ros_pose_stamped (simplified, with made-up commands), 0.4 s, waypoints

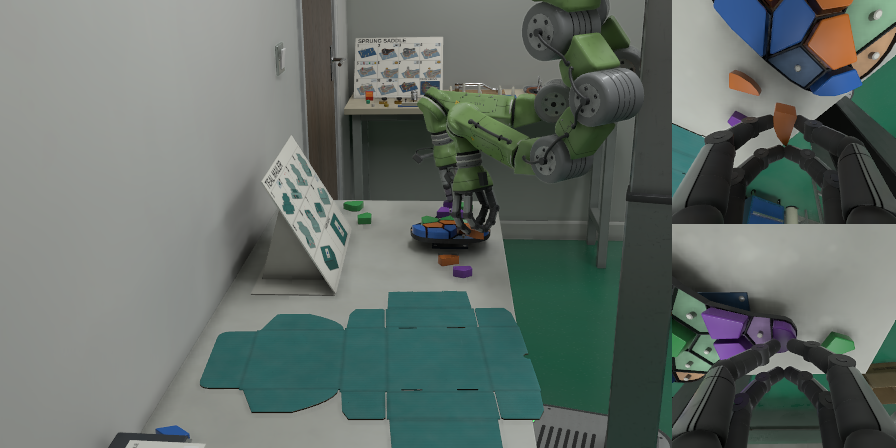R 384 -208 81, -22 -6 -97, 27 -96 0, 6, tips 18 -11 147, 18 11 147, -18 7 148, -18 -7 147. L 264 60 89, -18 13 -97, -58 -81 0, 17, tips 19 16 146, 18 -17 146, -18 -5 142, -18 7 142. Base. Camera -133 1894 769, 36 -87 -34, -93 -37 -3
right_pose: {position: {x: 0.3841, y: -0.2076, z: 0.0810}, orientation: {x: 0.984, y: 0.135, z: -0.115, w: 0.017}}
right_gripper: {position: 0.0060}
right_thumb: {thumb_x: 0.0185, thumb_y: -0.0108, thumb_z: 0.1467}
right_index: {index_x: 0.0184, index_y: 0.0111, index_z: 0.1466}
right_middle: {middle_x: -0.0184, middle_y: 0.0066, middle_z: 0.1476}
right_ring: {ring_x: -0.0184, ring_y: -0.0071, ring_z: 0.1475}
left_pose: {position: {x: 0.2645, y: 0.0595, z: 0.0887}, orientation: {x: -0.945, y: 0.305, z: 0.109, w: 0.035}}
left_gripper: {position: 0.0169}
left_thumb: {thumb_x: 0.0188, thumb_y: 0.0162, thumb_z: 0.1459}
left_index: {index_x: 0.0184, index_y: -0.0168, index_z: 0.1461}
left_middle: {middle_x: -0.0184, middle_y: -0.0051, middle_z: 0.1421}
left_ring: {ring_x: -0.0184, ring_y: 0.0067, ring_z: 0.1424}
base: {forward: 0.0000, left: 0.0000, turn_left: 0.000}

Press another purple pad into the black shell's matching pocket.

right_pose: {position: {x: 0.3791, y: -0.2079, z: 0.0602}, orientation: {x: 0.985, y: 0.128, z: -0.117, w: 0.014}}
right_gripper: {position: 0.0000}
right_thumb: {thumb_x: 0.0184, thumb_y: -0.0102, thumb_z: 0.1464}
right_index: {index_x: 0.0184, index_y: 0.0061, index_z: 0.1466}
right_middle: {middle_x: -0.0184, middle_y: 0.0050, middle_z: 0.1469}
right_ring: {ring_x: -0.0184, ring_y: -0.0043, ring_z: 0.1467}
left_pose: {position: {x: 0.2612, y: 0.0555, z: 0.0930}, orientation: {x: -0.982, y: 0.149, z: 0.115, w: 0.019}}
left_gripper: {position: 0.0030}
left_thumb: {thumb_x: 0.0188, thumb_y: 0.0029, thumb_z: 0.1401}
left_index: {index_x: 0.0184, index_y: 0.0035, index_z: 0.1379}
left_middle: {middle_x: -0.0184, middle_y: 0.0022, middle_z: 0.1389}
left_ring: {ring_x: -0.0184, ring_y: -0.0014, ring_z: 0.1385}
base: {forward: 0.0002, left: 0.0002, turn_left: 0.000}
